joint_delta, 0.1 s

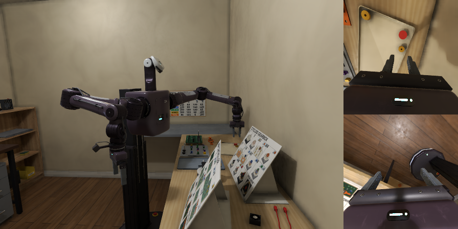R joints 70 137 -78 138 -78 8 -143, 161 -464 146, 0 0 -100, -84 55 0, 110. L joints 110 60 -135 57 -72 23 16, 498 572 103, 0 0 -100, 95 32 0, 36. Torso joints 690. Base. Camera 753 -1120 545, -44 88 -15, 90 44 -3

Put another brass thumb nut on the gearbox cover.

R500500504500497503500500 L438496535479527493499500 T498 B500500500
